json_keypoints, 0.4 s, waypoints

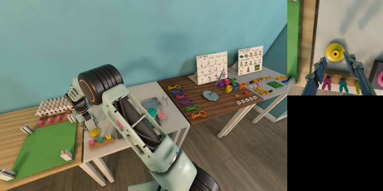R 479 398 76, 0 0 -100, 58 -81 0, 50. Base. Camera 2 122 739, 74 -12 -66, -16 -99 0
{"arm": {"points": [478.7, 397.6, 196.4, 458.9, 426.4, 76.4, 499.6, 369.5, 76.4]}, "base": [0.0, 0.0, 0.000]}

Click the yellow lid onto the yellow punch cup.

{"arm": {"points": [480.3, 397.6, 154.2, 461.0, 420.3, 34.2, 500.5, 375.4, 34.2]}, "base": [0.0, 0.2, 0.000]}
